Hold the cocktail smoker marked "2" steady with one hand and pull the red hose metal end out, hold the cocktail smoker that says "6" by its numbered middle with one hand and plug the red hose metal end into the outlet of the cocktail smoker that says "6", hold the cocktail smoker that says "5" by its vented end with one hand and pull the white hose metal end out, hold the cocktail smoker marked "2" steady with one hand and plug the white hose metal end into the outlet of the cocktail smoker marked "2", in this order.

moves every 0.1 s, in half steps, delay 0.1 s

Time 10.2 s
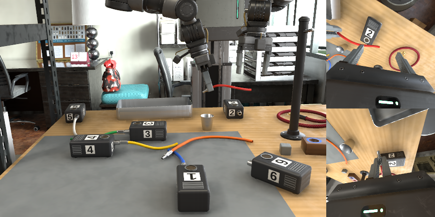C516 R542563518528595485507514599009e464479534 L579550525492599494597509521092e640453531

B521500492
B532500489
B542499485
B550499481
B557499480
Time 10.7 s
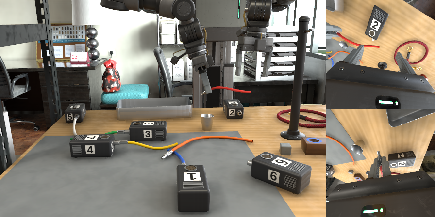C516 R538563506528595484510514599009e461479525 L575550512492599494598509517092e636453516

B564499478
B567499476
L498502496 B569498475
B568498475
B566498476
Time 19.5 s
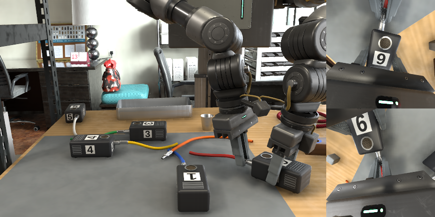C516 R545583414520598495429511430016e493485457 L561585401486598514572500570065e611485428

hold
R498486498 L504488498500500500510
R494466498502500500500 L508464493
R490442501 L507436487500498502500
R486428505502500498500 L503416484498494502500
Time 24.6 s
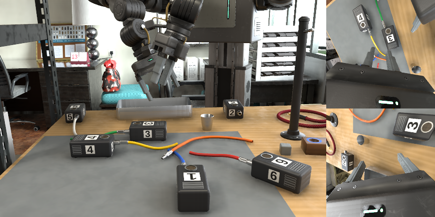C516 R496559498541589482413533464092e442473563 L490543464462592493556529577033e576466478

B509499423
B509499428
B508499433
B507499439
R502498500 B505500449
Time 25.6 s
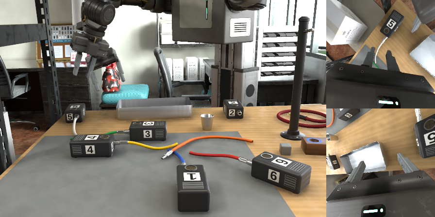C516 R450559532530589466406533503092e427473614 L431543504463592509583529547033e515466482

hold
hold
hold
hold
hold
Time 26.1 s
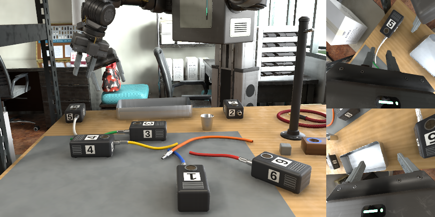C516 R450559532531589467406533502092e428473614 L431543503462592509583529547033e515466482

hold
R496500502496498502500 L492508501509490509500
R488500507494498502500 L482520501517476519500
R483502511492496505500 L474528498528464528500
R479502511490496507500 L470526496532456534500
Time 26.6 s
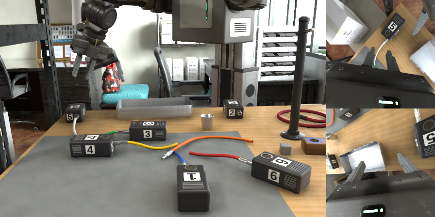C516 R449559533530589464405532500092e426473617 L429546504454588511575532558033e519474477

R477502514489494509500 L470528494537450540500
R475502514487494509500 L468528496537444542500
R471504514489494509500 L472528494535440538500e537590482
R469506512491494511500 L474526494532436534500
R469508510493494513500 L480526493532434530500
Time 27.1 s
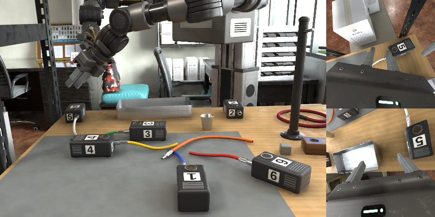C516 R442560536525587457403524493092e423474624 L421553502425566505530526592033e529495471

R470510508495496512500 L484528493532430526500
R468510506495496512500 L489524493531430520500e488570533
R468510506497496512500 L493524492533430516500e481562541
R468512506499498512500 L498522496535430514500e477562548
R468512504501498512500 L502524498537432508500
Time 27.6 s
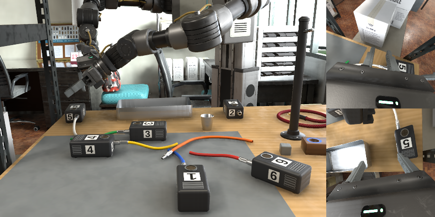C516 R434562538517587455402513488092e423474626 L418559500420554474468499595033e526513479

R470512502503498510500 L504522498538436501500
R472510500505498510500 L504520500542442495500
R474512500507500508500 L506520506544450491500
R476510500507500508500 L509518511545456487500
R478510497507500508500 L511516511545462487500
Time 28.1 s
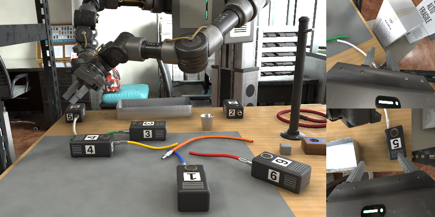C516 R427565538511590458401506487092e424474623 L419565500439568459427472562033e521530496

R480510497506500506500 L513516507547464487500
R482510497508502505500 L514516495547466487500e472510560
R482510497508502505500 L515516489549466485500
R482510499508502505500 L515512487551466487500
R482512499508500503500 L518512493553470486500
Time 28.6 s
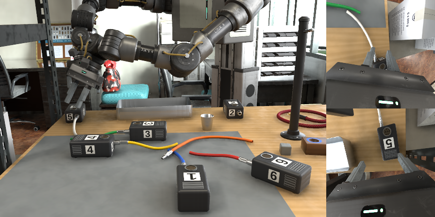C516 R423568538507593463401502488092e426474618 L422568500457587474411464527033e515533509

R484512499508500503500 L516510505553476486500
R486510499508500503500 L513506517549480489500
R490508499 L508502526540486491500
R492506499504502502500 L506500526530492494500
L503498518518496497500
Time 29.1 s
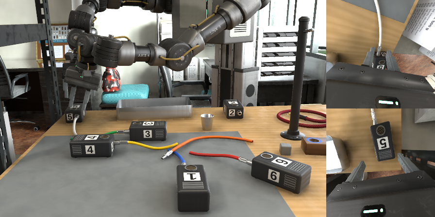C516 R419570537504595469401500488092e428475613 L425571503470595509405470492033e508528516

L501500510510498497500
R500500500
L502500500500500500500
hold
hold
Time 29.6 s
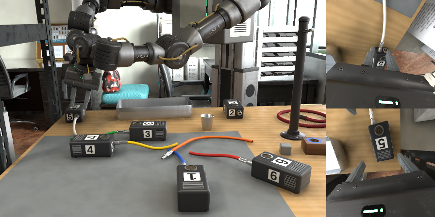C516 R418571537503595470401500489092e428475612 L426571505471595514405472489033e507527517

hold
L500500500
hold
hold
R502498500 L500500498
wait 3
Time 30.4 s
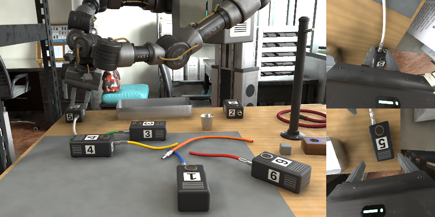C516 R418571537503595470401500489092e428475612 L426571504471595514405472489033e507527516

R496524494500500500496 L494520502
R491546489 L488542501
R491562485 L484556501
R491556483500500500486 L484552501500500500494
R493546486 L486542503
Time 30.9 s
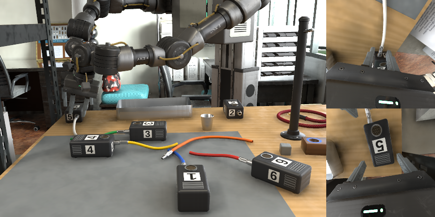C516 R417580535504595470401501489081e430481609 L423579505471595514404473489033e508527514

R495532490 L490530503
R498518496 L494516500
hold
L500500500
R500498500500500500474 L500498502500500502474
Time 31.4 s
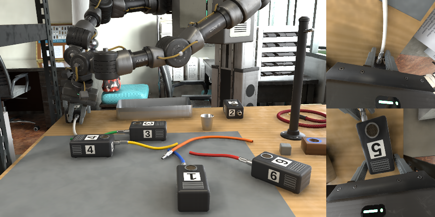C516 R416586533504595470401500489074e432487605 L421584505471595514404472490027e508527513

hold
L500500500500500500500
hold
hold
hold
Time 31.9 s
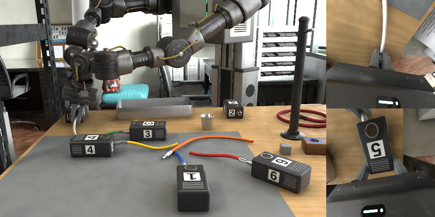C516 R416585533504595470401500489059e432487605 L421584505471595514405472489010e508527514

hold
R500500500
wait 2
R500502502 L504500494
R498502502 L505500488
L505500478
R498500502 L504500472e499484480
R498500502 L504500468
L502500476
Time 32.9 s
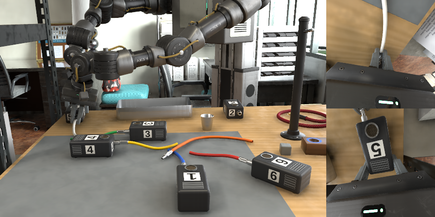C516 R416585533504595470401500488059e433487605 L422584501471595514405472489010e508525512

L499498490
L500498496
R500500500
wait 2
R500500500500500500514
hold
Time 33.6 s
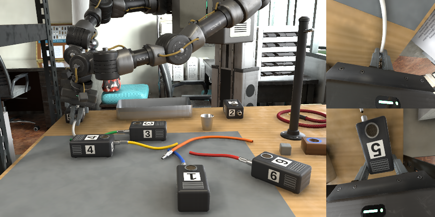C516 R416585533504595470401500489059e432487605 L422584499471595514405472490010e508524510

hold
hold
hold
hold
R502488502500500500510 L504488500
R502466506 L510470497
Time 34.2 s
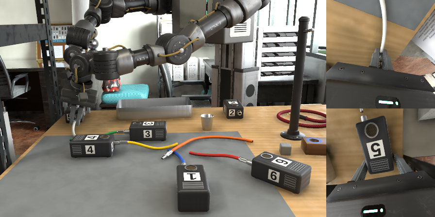C516 R416585533504595470401500489080e432487605 L422584499471595514405472490010e508524510

R503442514500502500500 L512448499500504500500
R508428524498506500500 L512434505496510500500
R524434536496516500508 L503430522492526503500
R549448549494526498500e469454570 L491436545484544505500
R572462559492534499500e471464574 L478442560480558505500
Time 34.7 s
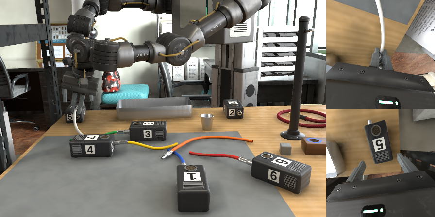C516 R418572537502595469400500494091e428477613 L424572500471595514404471497010e508524511

R584468563492536499500e478470564 L474446566478564505500
R588470560492536499500e485478549 L474448562480562505500
R586474554494534496500 L478452558482556505500
R573476545494528496500 L481458547484546503500
R559482536496522498500 L485468539488538503500
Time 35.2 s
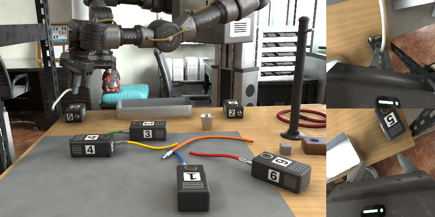C516 R439563553492592463404502526091e422469629 L418558516473596512420471553010e499510517

R538490526498514500500 L490480525492526503500
R519496511 L495490512
R504500502500502498500
hold
R500500500
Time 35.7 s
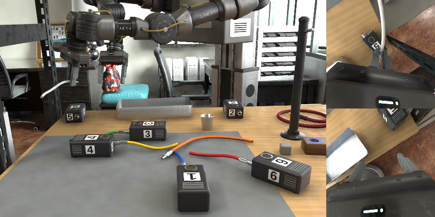C516 R446561557489592462406503535091e422468629 L416554521473596511429473565010e497507518

hold
hold
hold
Le497478488
L498500500e497460478
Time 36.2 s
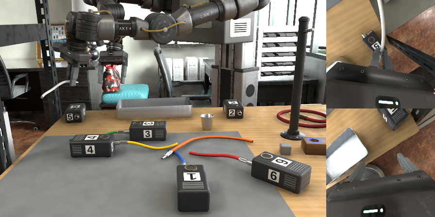C516 R446561557489592462406503535091e422468629 L416554521473596511429473565010e497507518

Le495452480
Le495456484
L502498500e494460494
Le494462496
Le494462498
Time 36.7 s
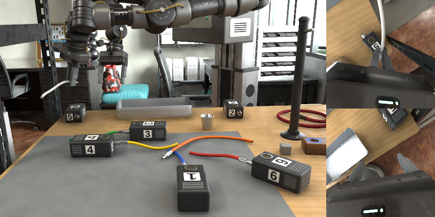C516 R446561557489592462406503534091e422468629 L416554521473596511429473565010e496497515

Le494464502
Le494470504
Le494474506
hold
Le497480508
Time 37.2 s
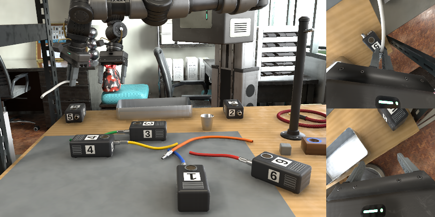C516 R446561557489592462406503534091e422468629 L416554521473596511429473565010e495489515

hold
Le496480502
hold
Le499482492
hold
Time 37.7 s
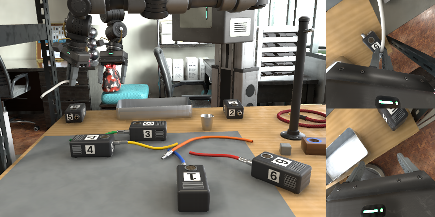C516 R446561557489592462406503534091e422468629 L416554521473596511429472565010e494485516

Le503480486
Le505478484
Le505478486
hold
hold
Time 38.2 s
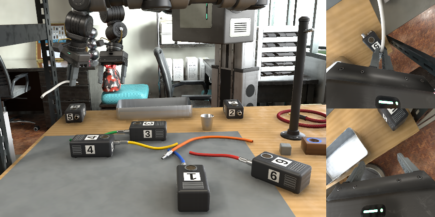C516 R446561557489592462406503534091e422468629 L416554521473596511429473565010e495481513

hold
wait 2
B498500505
B495500515
B491500527
R504498498 L506498496 B488500539
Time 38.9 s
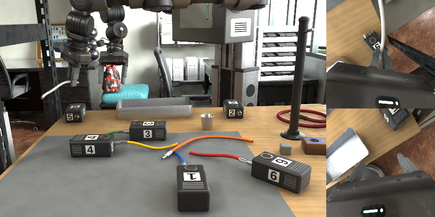C516 R447562556490592461406503533091e423468627 L418554519473596510428473564010e497480512

B484499549
R504500498 B481499557
B479499564
L502498502 B477498571
R502498500 L502498500 B475498575
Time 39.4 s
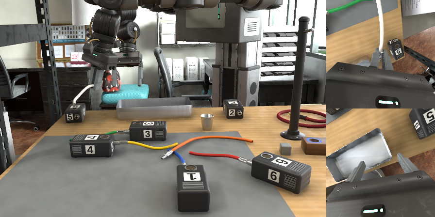C516 R469562539498592460401503512091e432468600 L449554496471596505416473547010e532480506

B474498578
B474498579
B473498581
B474498578
B475498575
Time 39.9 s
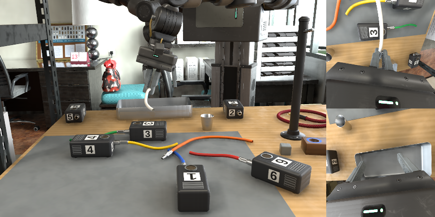C516 R501561525509592461401503486091e447468576 L492554478471596497407473524010e566480508

B476498571
B478498564
B481499558
B484499548
R496500500 L496500500 B487499539
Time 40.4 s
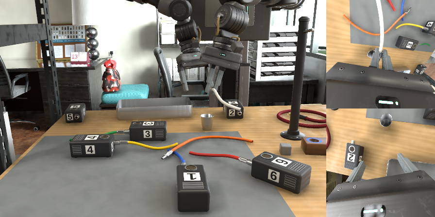C516 R536561520519592465408503460091e471468554 L540554473473596489404472498010e605480522

B490499529
B494499518
R496500500 L496500500
hold
hold
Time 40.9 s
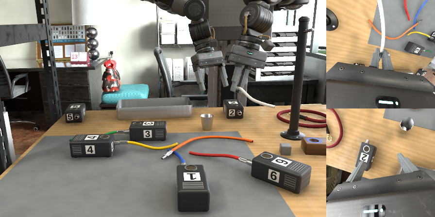C516 R545561520521592466412503453091e476468550 L553554474474596487404472491010e611480527

hold
hold
B500500500
hold
hold
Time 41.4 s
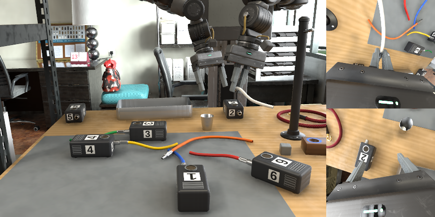C516 R545561520521592466412503453091e476468550 L553554474474596487404473491010e611480527

hold
hold
R511504507502508502500 L509508517504504500500
R521510517502518502500 L516518537508508499500
R534518526504526502500 L528530556514510497500
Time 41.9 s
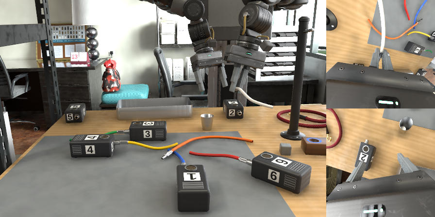C516 R545562520521592466411503455091e477468550 L553555474474596488404473491010e612481527

R542520531504532504500 L534536566516512497500
R548524535506538504500 L537542576520516497500
R551524537506540506500 L539542576520518499500e553524488
R551524539506540506500 L541542571522516497500e542516493
R547522537506536504500 L538540564520514497500e534516496
